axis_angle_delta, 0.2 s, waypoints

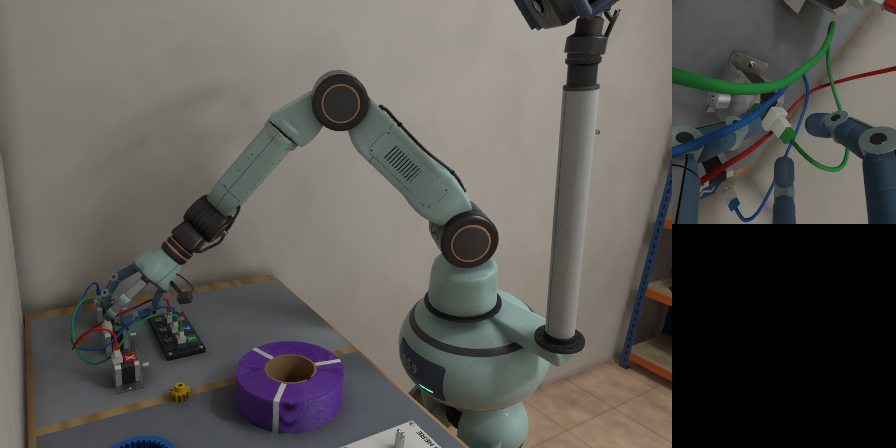R 611 -240 81, 72 -3 -69, 69 4 72, 40, tips 0 -29 147, 24 14 147, -24 14 147. Base. Camera 717 724 552, -50 -82 -29, -86 51 6

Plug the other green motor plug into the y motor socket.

position: 0.0 0.0 0.1; gripper: 6.6; thumb: 0.0 -1.2 0.0; index: 1.2 0.6 0.0; middle: -1.2 0.6 -0.1
base: 0.0 0.0 0.0
